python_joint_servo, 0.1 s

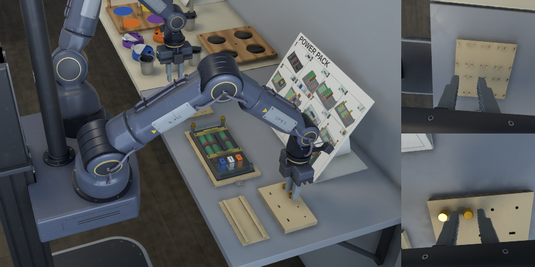R joints 2 52 -14 76 -11 50 -3, 566 -297 40, 0 0 -100, -2 -100 0, 28. L joints -9 25 -19 112 -18 42 94, 414 265 117, 0 0 -100, 100 -2 0, 28. Torso joints 526. Base. Camera -120 -1261 1169, 30 72 -63, 93 -37 2
right.servo_j([0.037, 0.913, -0.250, 1.323, -0.196, 0.865, -0.047])
right.gripper.move(0.028)
left.servo_j([-0.164, 0.442, -0.336, 1.960, -0.310, 0.734, 1.646])
left.gripper.move(0.028)
torso.move(0.526)
base.move(0.000, 0.000, 0.000)

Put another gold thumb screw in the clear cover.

right.servo_j([0.043, 0.930, -0.249, 1.323, -0.196, 0.847, -0.047])
right.gripper.move(0.000)
